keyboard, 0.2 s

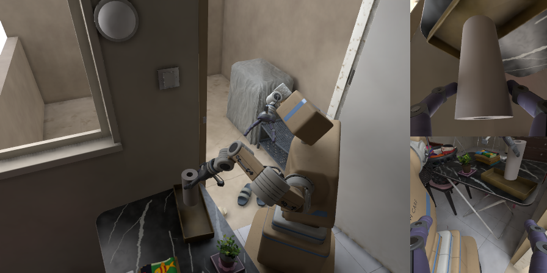R 281 855 1135, -39 47 -79, -87 10 49, 126, tips 0 -74 146, 0 74 147. L -49 886 864, -57 76 29, -46 0 -89, 64, tips 0 46 146, 0 -35 146. Camera 1742, 1 60 80, 100 -1 0

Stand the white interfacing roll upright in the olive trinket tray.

L> x15
